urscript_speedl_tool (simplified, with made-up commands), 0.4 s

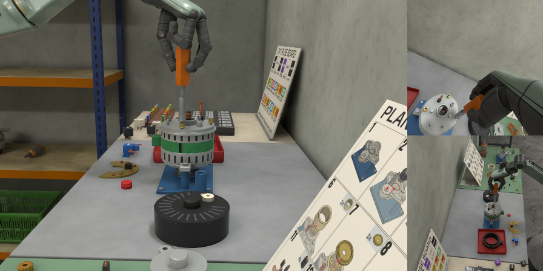R -43 52 801, 0 100 0, 96 0 -29, 20, tips 19 38 148, 31 77 149, 8 77 149, -14 51 68. Base. Camera 323, 0 25 97, 100 -2 0

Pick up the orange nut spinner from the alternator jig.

speedl(in_tool([0.000, -0.001, 0.015, 0.00, 0.00, -0.10]), a=5)
rq_move(244)
set_thumb([0.000, 0.000, 0.000])
set_index([0.000, 0.000, 0.000])
set_middle([0.000, 0.000, 0.000])
set_ring([0.000, 0.000, 0.000])
set_base([0.000, 0.000, 0.000])
